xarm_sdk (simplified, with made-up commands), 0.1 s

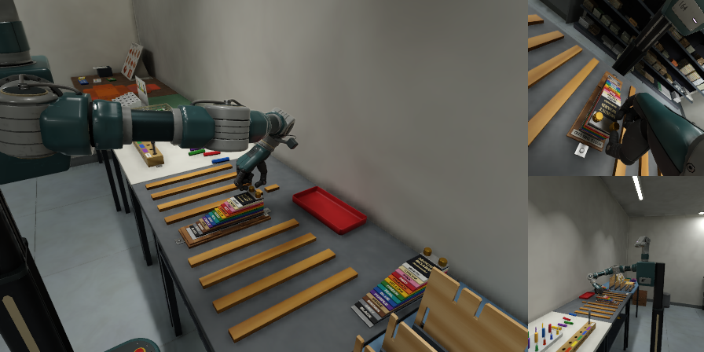R 546 -55 84, -1 0 -100, -100 8 1, 11, tips 17 28 106, 18 66 107, 6 43 74, -10 41 65, -21 40 59. Base. Camera 119 -808 598, 47 74 -47, 85 -53 0
arm.set_servo_cartesian([546.5, -55.3, 84.5, 179.6, -0.2, -94.5])
arm.set_gripper_position(99)
arm.move_thumb(17.2, 28.4, 106.4)
arm.move_index(17.8, 65.9, 107.4)
arm.move_middle(6.2, 43.4, 74.3)
arm.move_ring(-9.9, 41.0, 65.4)
arm.move_little(-21.5, 39.7, 58.6)
base.move(0.0, 0.0, 0.0)

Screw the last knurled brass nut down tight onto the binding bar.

arm.set_servo_cartesian([545.3, -55.5, 84.2, 179.5, -0.1, -72.6])
arm.set_gripper_position(101)
arm.move_thumb(17.4, 28.5, 106.3)
arm.move_index(17.8, 65.7, 107.3)
arm.move_middle(6.2, 43.3, 74.4)
arm.move_ring(-9.9, 40.1, 65.8)
arm.move_little(-21.1, 39.2, 59.4)
base.move(0.0, 0.1, 0.0)
